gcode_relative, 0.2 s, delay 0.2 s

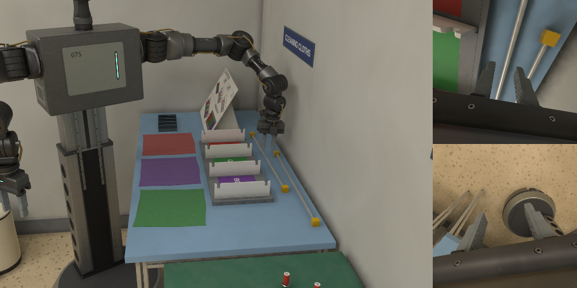R 390 -370 974, 0 0 -100, -86 -51 1, 60. L 305 674 877, -3 -8 -100, 42 90 -8, 31. Base. Camera 1580 -492 1662, -75 52 -41, 57 82 1

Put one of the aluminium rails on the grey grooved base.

T2 G91 G1 X-1.6 Y-0.9 Z-16.7
